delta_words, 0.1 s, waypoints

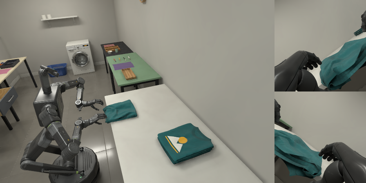R -399 977 1207, 63 67 39, 57 -74 35, 70, tips 15 4 124, 21 89 125, 4 89 125, -13 90 122, -27 92 108. L -466 975 1419, 74 67 5, -67 75 -4, 70, tips 15 -4 125, 21 -89 126, 4 -89 125, -13 -90 122, -28 -91 109. Base. Camera 1817, -4 50 87, 100 7 0

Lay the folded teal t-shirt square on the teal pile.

R down 7 near 1 tipaway 1 tipright 1 open 12t500492500i500509500m500509500r500508500l500506498 L down 7 away 1 tipright 1 open 13t500509500i500491500m500491500r500491500l500493497 B500500500
